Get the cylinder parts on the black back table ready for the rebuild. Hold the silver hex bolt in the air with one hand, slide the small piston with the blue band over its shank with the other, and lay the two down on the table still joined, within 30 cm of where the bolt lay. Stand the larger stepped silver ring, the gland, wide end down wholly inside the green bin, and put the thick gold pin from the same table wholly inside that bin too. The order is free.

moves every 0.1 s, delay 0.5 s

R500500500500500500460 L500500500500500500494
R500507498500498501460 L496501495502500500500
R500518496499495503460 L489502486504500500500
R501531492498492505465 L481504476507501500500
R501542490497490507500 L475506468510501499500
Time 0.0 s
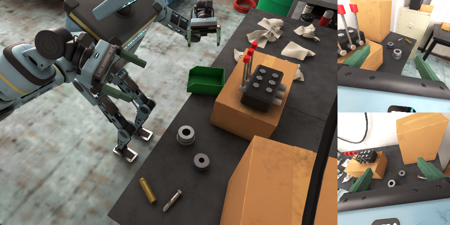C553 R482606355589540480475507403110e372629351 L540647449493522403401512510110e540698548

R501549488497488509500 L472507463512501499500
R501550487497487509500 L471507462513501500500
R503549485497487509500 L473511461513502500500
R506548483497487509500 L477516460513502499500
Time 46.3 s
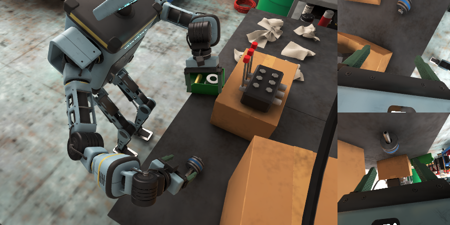C553 R515684330553562557424504565090e430677345 L537662396514589457409529531110e546650485

hold
hold
hold
hold
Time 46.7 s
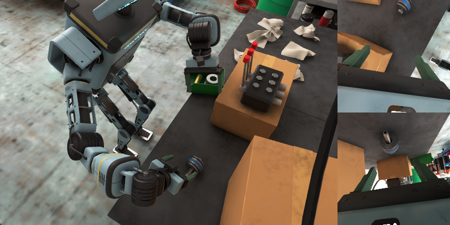C553 R515684330553562557424504565090e430677345 L537662396514589457409529531110e546650485

done
